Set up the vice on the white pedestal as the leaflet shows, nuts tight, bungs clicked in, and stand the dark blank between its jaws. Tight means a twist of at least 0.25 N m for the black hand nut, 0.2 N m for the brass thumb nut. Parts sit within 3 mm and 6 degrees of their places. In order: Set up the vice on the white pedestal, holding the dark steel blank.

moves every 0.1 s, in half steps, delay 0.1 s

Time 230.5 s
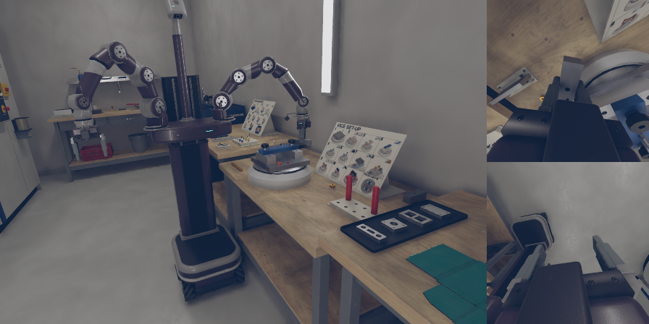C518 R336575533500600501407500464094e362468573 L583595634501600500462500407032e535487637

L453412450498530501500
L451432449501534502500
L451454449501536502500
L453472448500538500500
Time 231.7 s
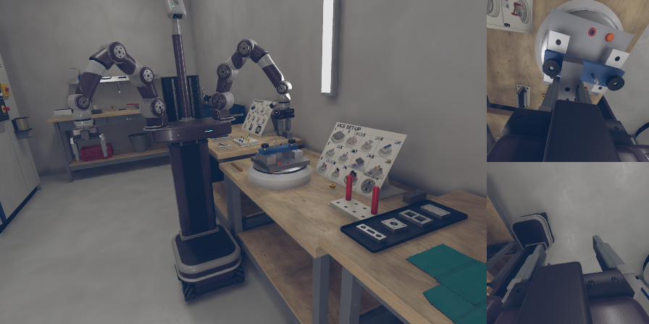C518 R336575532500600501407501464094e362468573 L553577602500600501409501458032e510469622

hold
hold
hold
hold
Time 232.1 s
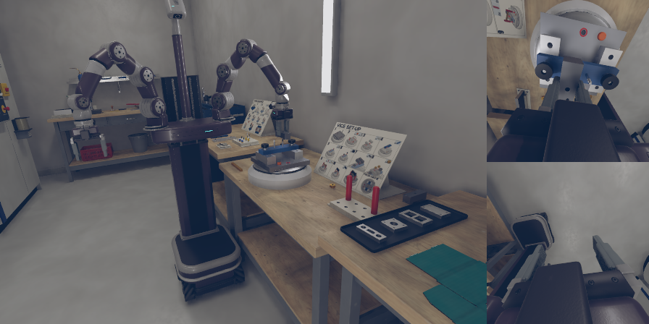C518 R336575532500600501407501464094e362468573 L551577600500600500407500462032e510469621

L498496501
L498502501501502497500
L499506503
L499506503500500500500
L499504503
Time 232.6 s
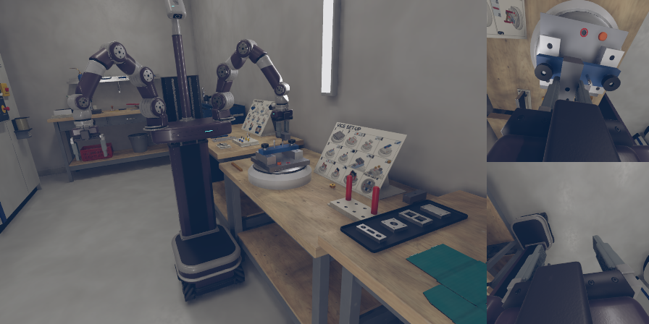C518 R336575532500600501407501464094e362468573 L551579599501600501407501463032e510469621

L499504503
L499506503
L499504503
L499504503
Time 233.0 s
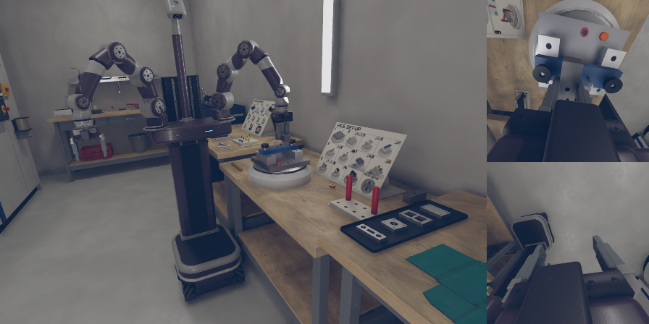C518 R336575532500600501407501464094e362468573 L551581600500600500407501463032e511470620

L499504503
L498506501
L498506501
L499494503
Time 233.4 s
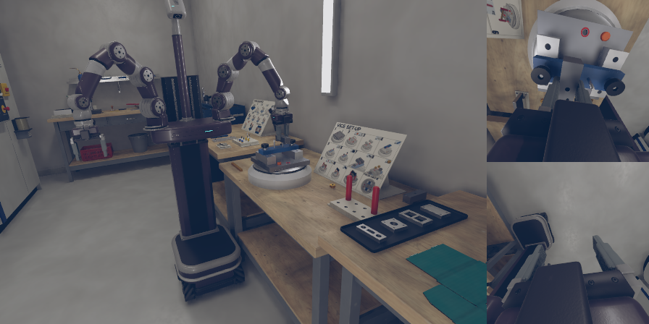C518 R336575532500600501407501464094e362468573 L551583600500600500407501463032e512471619

hold
hold
hold
hold
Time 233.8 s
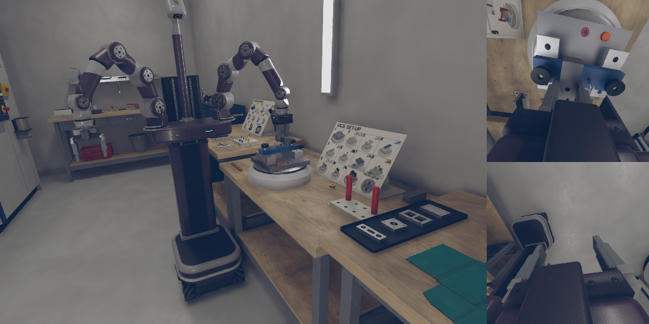C518 R336575532500600501407501464094e362468573 L551583600500600500407500463032e512471619

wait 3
L496496502
L496496500
L497498497
L501498497
L504498498
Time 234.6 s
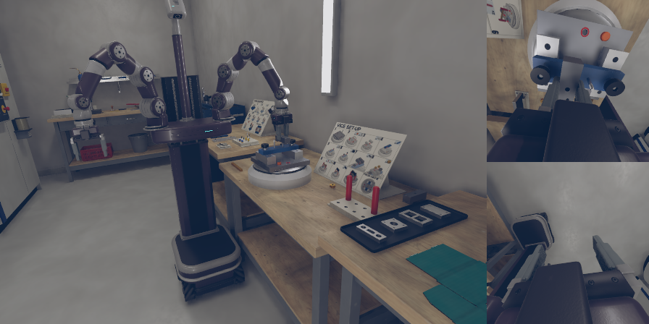C518 R336575533500600501407501464094e362468573 L551583599501600501407501463032e512471619

L503498503
L503498507
L499498507
L495498504
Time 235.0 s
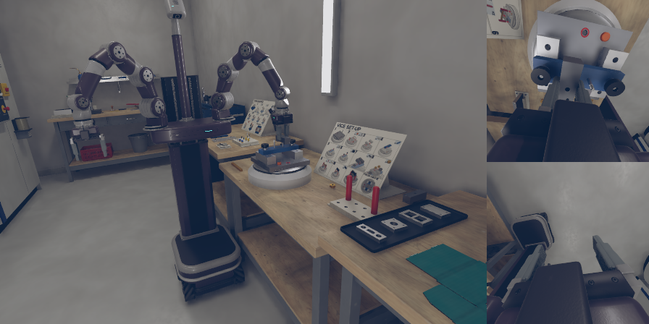C518 R336575532500600501407501464094e362468573 L551583599500600500407500463032e513472619

L496500502
L498502501500500500500
L501500502
L499502503
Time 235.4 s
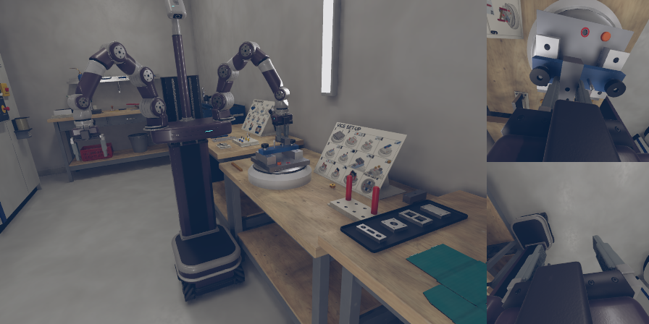C518 R336575532500600501407501464094e362468573 L551584599501600500407501463032e513472619

L499504503
L499504503
L501504502
L498506501
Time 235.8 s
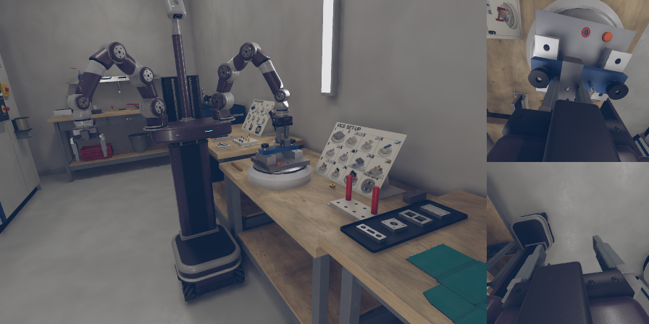C518 R336575532500600501407501464094e362468573 L551586599501600500407501463032e514473619

L498506501
L499506503
L499504503
L499504503
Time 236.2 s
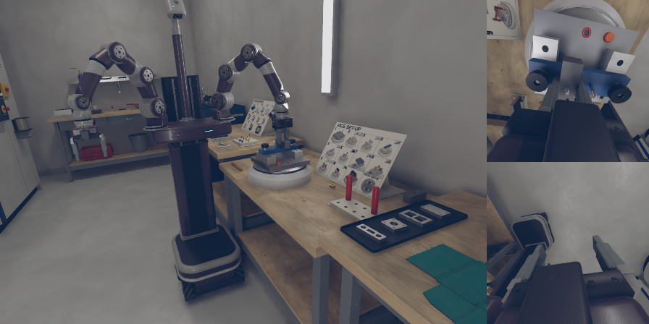C518 R336575532500600501407501464094e362468573 L551589599501600500407501463032e515475618

L499502503
hold
hold
L499494503
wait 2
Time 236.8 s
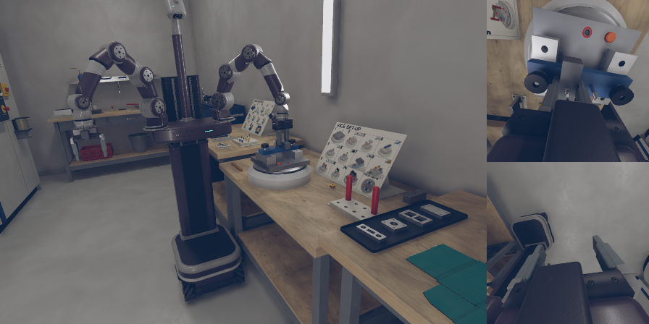C518 R336575532500600501407501464094e362468573 L551590599501600500407501463032e516475617

hold
L500498500500500500510
L500498500500500500507
hold
L499500503
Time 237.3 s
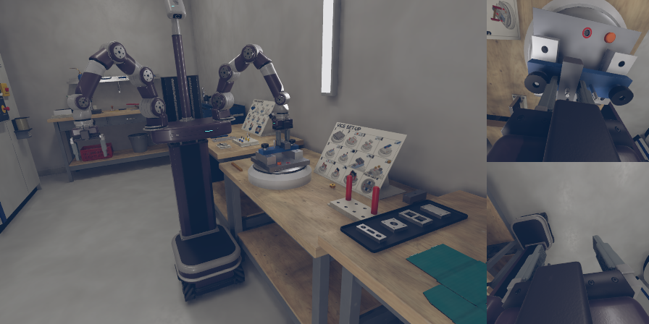C518 R336575532500600501407501464094e362468573 L551590599501600500407501463039e516475617

hold
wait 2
L499476503
L499454503
L502438506500498500500
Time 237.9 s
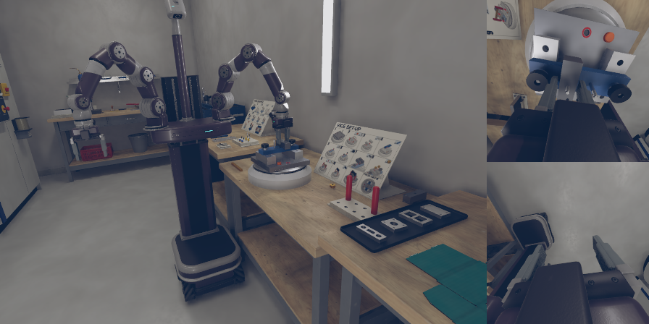C518 R336575532500600501407501464094e362468573 L551587599501600500407501463039e515474618

L509434511500492500500
L524444522498474501500
L539462536498452501500
L548484543500442500500
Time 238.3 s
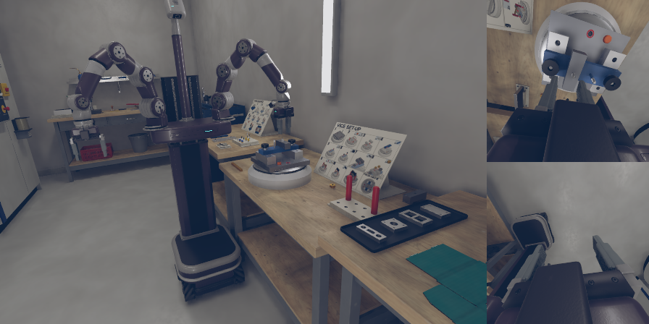C518 R336575532501600501407501464094e362468573 L554574603501600499413500450039e510468623

L551504546500440500500
L552518548500438500500
L549526545500442500500
L539524538502454499500
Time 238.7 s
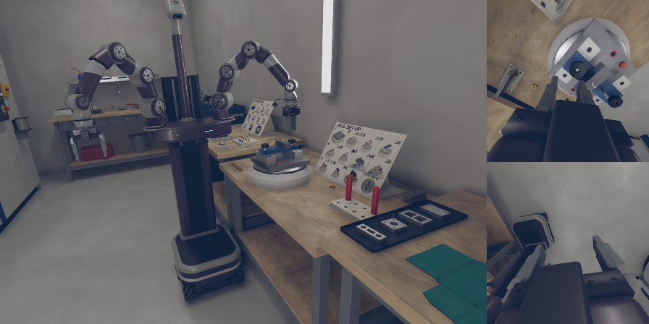C518 R336575532501600501407501464094e362468573 L565576612500600499443500418039e516470627

L528516527502466499500
L514508514500482500500
hold
hold
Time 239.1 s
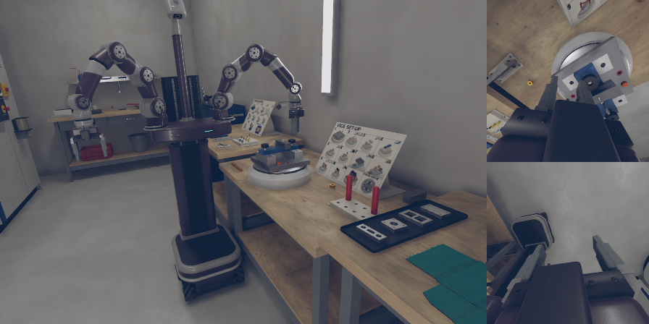C518 R336575532500600501407501464094e362468573 L570579617500600499462499408039e521474629

hold
hold
hold
B504500500
B510500500
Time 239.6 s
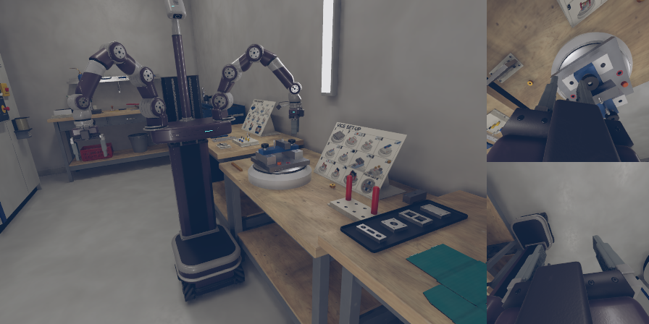C518 R336575532500600501407501464094e362468573 L570579617500600500461500408039e521474629

B518500500
B525500501
B532500501
B539501501
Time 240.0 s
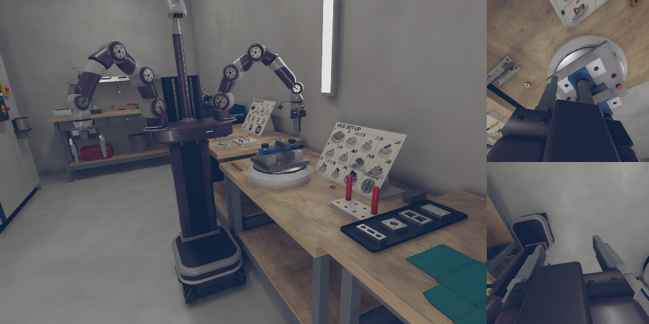C518 R338575526501600500407501464094e365468566 L573579611500600499461499408039e524474622

B546501501
B551500501
B556500501
B561501501
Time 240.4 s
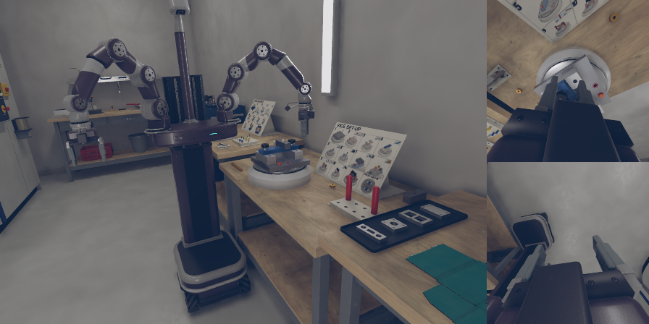C518 R346575509500600501407501463094e372468548 L580579594500600499462499408039e531474605

B565501501
B568500501
B570500501
B572501501
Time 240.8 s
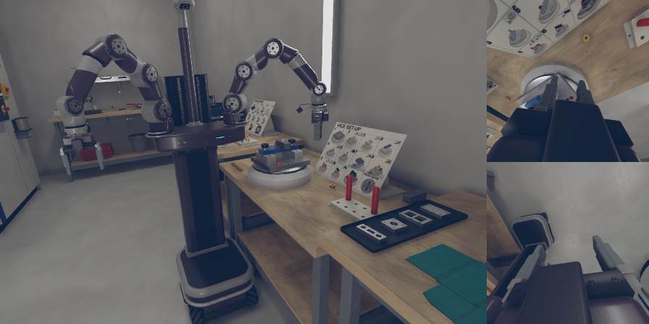C518 R357575482500600501407501463094e382468523 L590579569500600499462500408039e541474580

B573501501
B573501502
B572500502
B571500501
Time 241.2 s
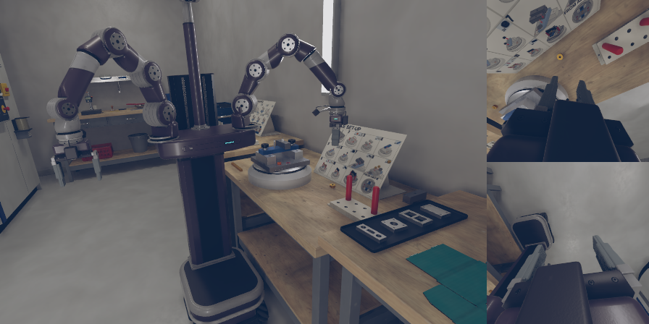C518 R369575453500600501407501463094e395468494 L602579540500600500462500407039e553474552

B569501501
B565501501
B561500501
B558500501
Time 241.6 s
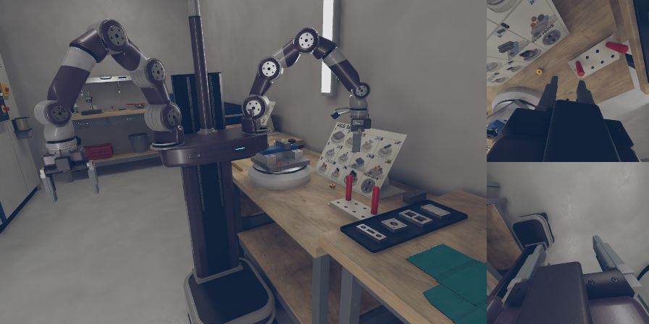C518 R381575425500600501407501462094e406468466 L614579513500600500463500407039e565474525

B552501501
L499498503 B547501501
B541500501
B534500501
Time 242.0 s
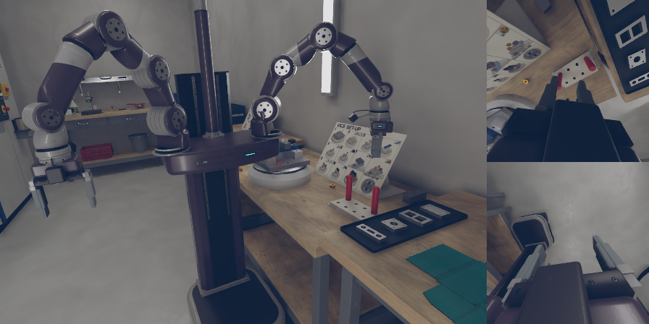C518 R390575404500600501408501462094e415468445 L623579492500600500463500407039e573474504

B527500501
B520500500
B512500500
B505500500
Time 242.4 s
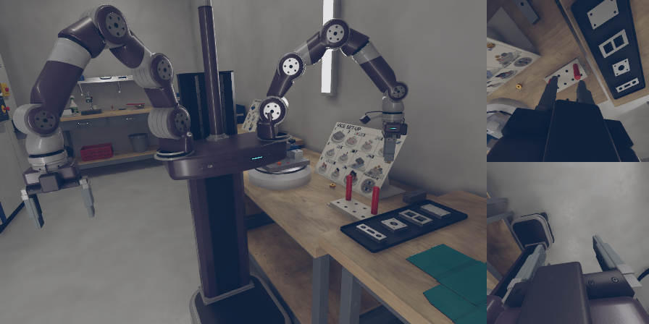C518 R395575392500600501408501462094e420468434 L628579481500600500463500407039e578474493

hold
hold
hold
hold
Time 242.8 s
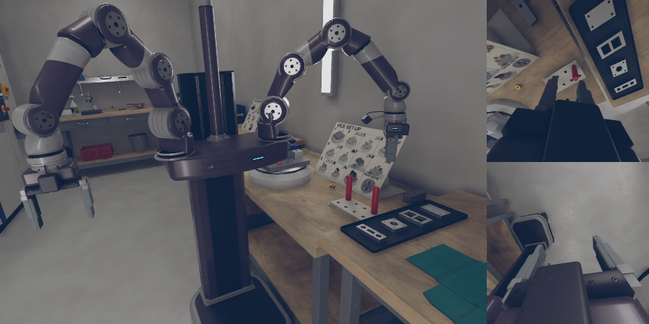C518 R395575392500600501408501462094e420468432 L628579481500600499463500407039e579474492

L512514508500492500508
L527530519500482500500
L543546530500474500500
L555558538500468500500
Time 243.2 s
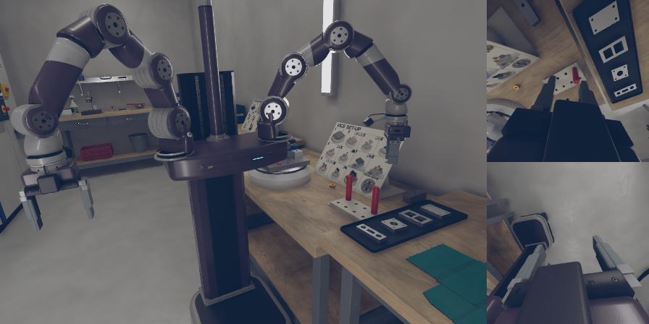C518 R395575391500600501408501462094e420468432 L631582482500600500469500405047e582477492

L560566540500466500500
L562568541501464497500
L560566540501464497500
L559564538501464497500
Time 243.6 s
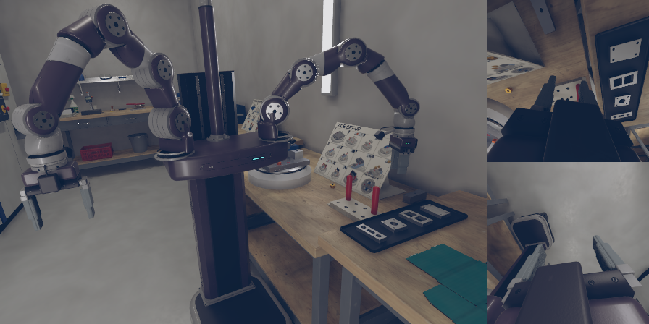C518 R395575391500600501408501462094e420468432 L643596490499600500493500400047e594491495

L559564538501464497500
L558564541499464498500
L559566538499464498500
L556564537501466497500
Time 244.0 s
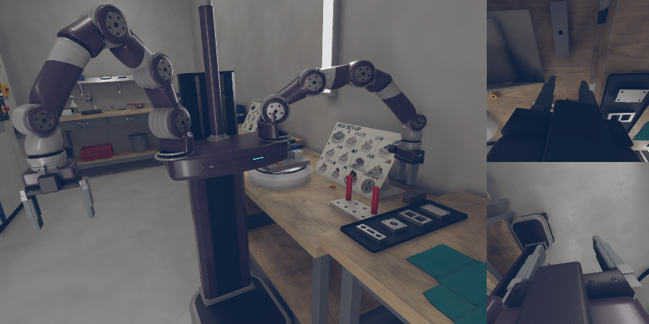C518 R395575391500600501408501462094e420468432 L656610498499600500520500402047e603508500

L544552529501474497500
L530534520500482496500
L515516509
hold
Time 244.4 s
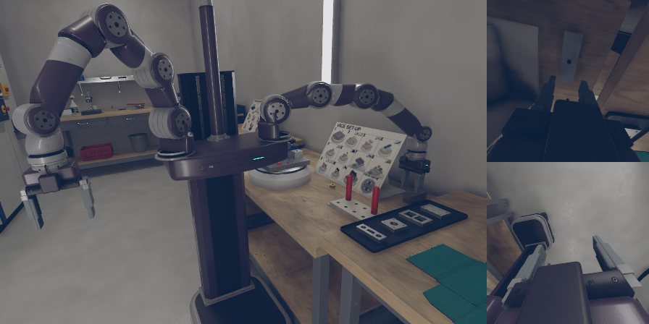C518 R395575392500600501408501462094e420468432 L665621504499600499539500408047e608526503

hold
hold
L498498501500500500500
hold
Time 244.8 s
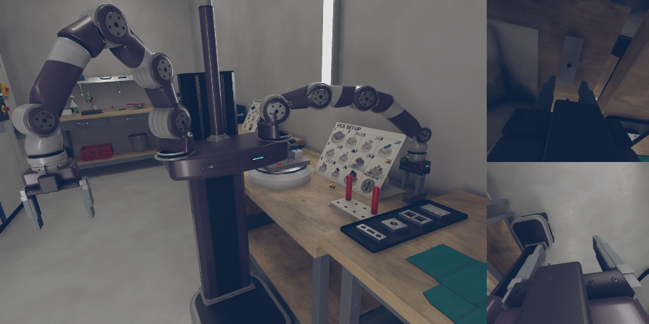C518 R395575391500600501408501462094e420468432 L666622505500600500540500408047e608527503

L499506503
L500520504
L498532505502498499500
L497534503
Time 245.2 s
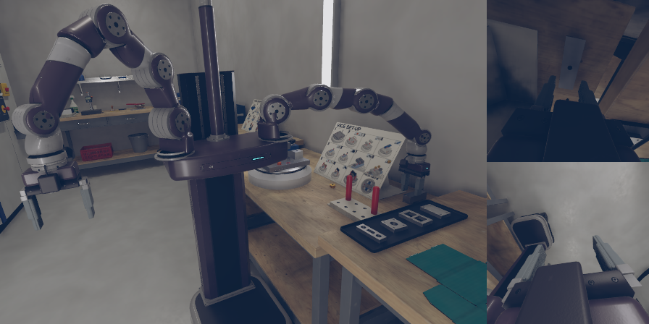C518 R395575391500600501408501462094e420468432 L666625505500600500540500408047e608529504

L498528501
L500516500
L500506500
hold
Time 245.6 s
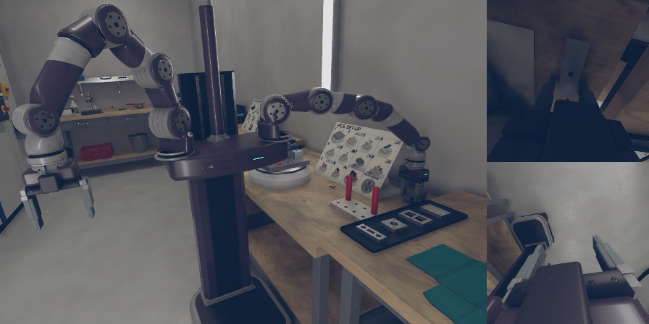C518 R395575391500600501408501462094e420468432 L666631505500600501540500409047e608535504

hold
L498498501500500500460
L498498501500500500460
L498498501499500498464
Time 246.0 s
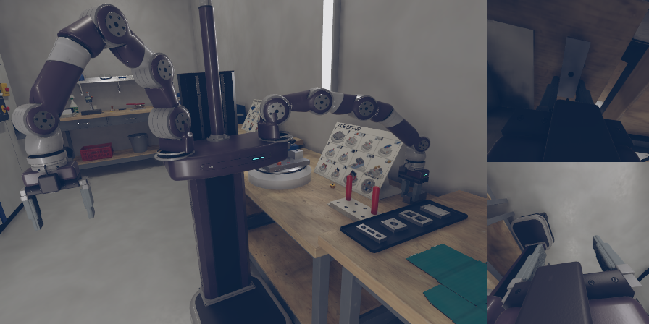C518 R395575391500600501408501462094e420468432 L666631505500600501540501409032e608535504

hold
L498498501500500500500
hold
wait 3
L498474501
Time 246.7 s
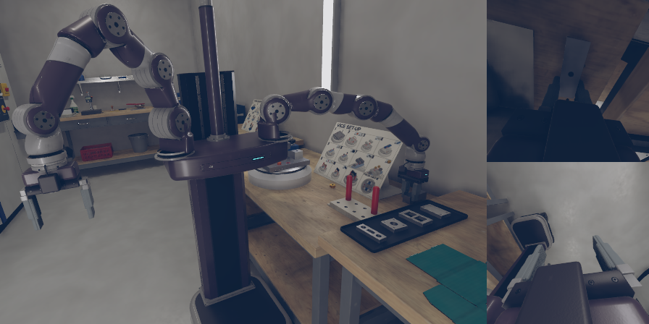C518 R395575391500600501408501462094e420468432 L666631505500600500540500408032e608535504

L498448501
L495422498
L480408493501496497500
L462402487501488497500
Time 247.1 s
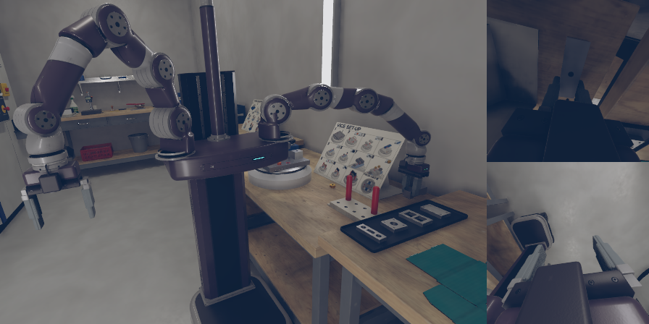C518 R396575392500600501408500462094e420468432 L665623505499600500540500409032e608526504

L447402481499482498500
L434410477500478500500
L428414473500476500500
L423420471500476500500
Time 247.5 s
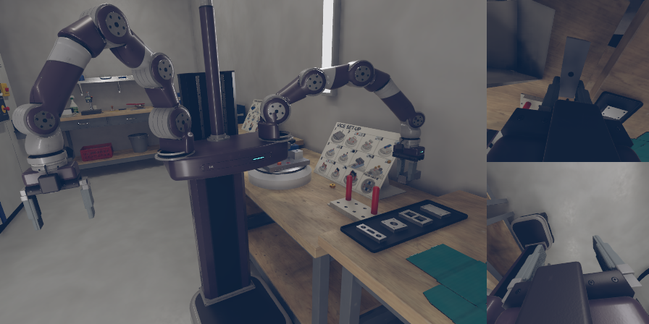C518 R395575391500600501408500462094e420468432 L655605501501600500551500414032e601503501

L419424471500474500500
L414428470500474500500
L414430469500472500500
L412434469501472502500
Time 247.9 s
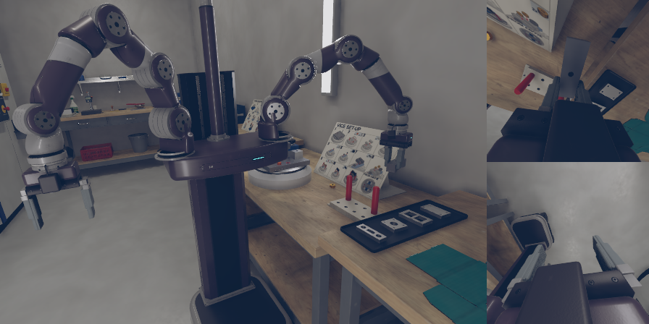C518 R395575391500600501408500462094e420468432 L638590495501600500567500426032e588484498

L411438467500470500500
L412440469500472500500
L414442470500472500500
L429452475500478500500
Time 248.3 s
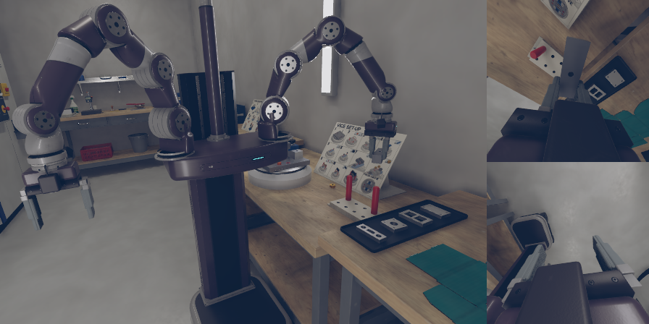C518 R395575391500600501408500462094e420468432 L619578488501600500581500442032e572470496

L450466484500484500500
L475480493
L492488497
hold
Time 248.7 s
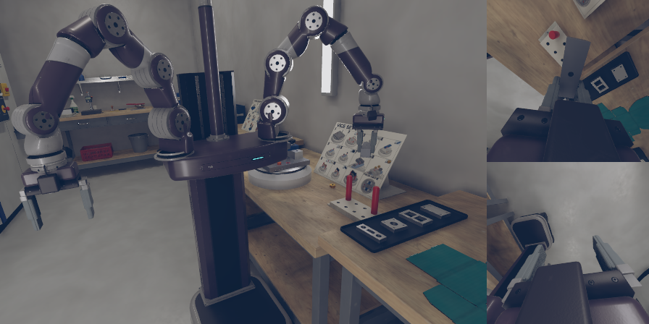C518 R395575391500600501408501462094e420468432 L608572484501600500588499452032e562464495

hold
B500500501
L499494503 B495497509
L499494503502500499500 B487493525
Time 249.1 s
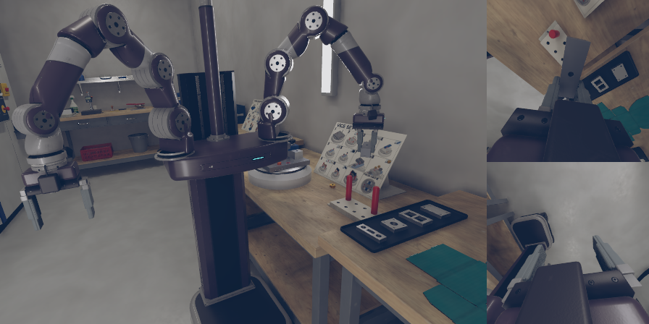C518 R395575391500600501408501462094e421468432 L608572484500600500588500452032e562464495

B478488542
B472483555
B468480563
B466480566
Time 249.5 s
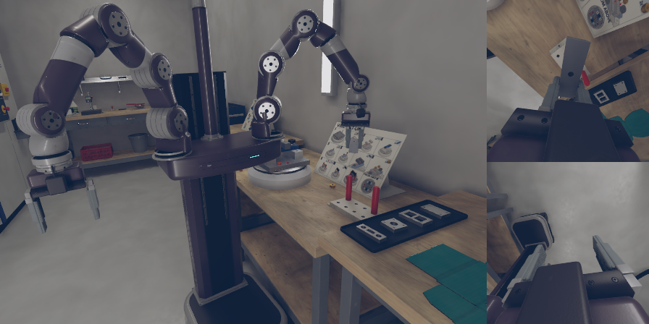C518 R401575388500600501413500452094e421468432 L602572505500600500593500462032e554464510

B468481562
B473484553
B480489540
B489494522
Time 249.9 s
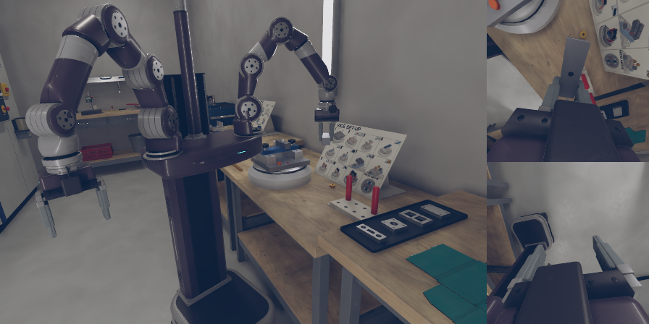C518 R408575385500600501423501437094e421468431 L585571536500600500598500480032e538464532

B494497511
B490498517
B481497533
B472494548
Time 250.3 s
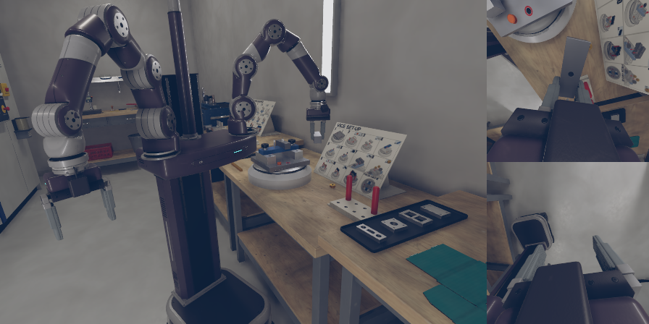C518 R413576383500600501427501432094e421468431 L580572544500600500599500486032e532464539

B465492559
B461492565
B462492565
B466493558
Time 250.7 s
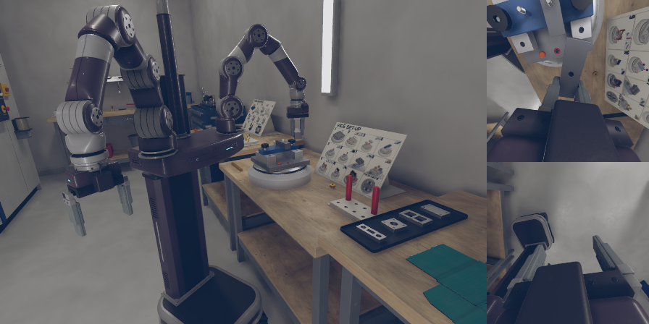C518 R422575387500600501439501421094e424468435 L560572574500600500600500502032e514464560

B473494547
B482496531
B492498514
hold
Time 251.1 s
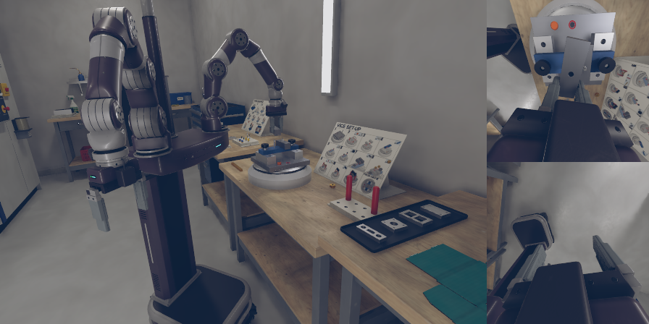C518 R430575391500600501451501413094e425468438 L540571595500600500599500516032e498464574

hold
hold
hold
hold
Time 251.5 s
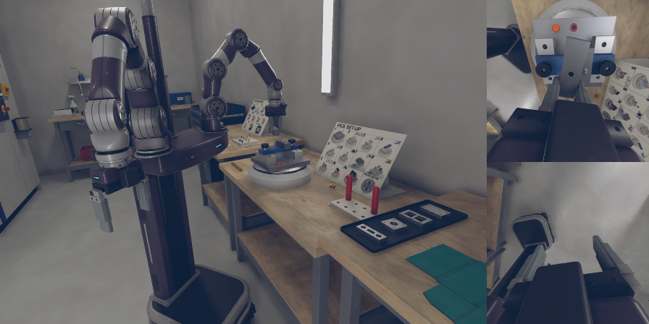C518 R431575390500600501451501413094e425468438 L541572595500600500599500517032e497464575

hold
hold
hold
L500500494502494499500
